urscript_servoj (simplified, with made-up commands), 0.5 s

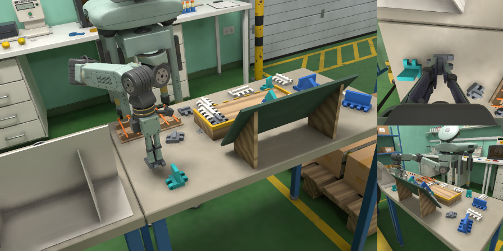R joints 67 111 -83 90 -69 96 -69, 727 -172 907, 1 0 -100, -100 -7 -1, 11. Torso joints 551. Base. Camera 1515 -328 1462, -81 29 -51, 39 91 -10
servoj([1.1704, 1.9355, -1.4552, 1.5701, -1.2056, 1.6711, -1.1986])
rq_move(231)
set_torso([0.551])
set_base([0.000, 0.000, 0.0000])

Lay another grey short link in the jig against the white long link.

servoj([1.1653, 1.9696, -1.2879, 1.8147, -1.1100, 1.7217, -1.3618])
rq_move(255)
set_base([0.000, 0.000, -0.0001])
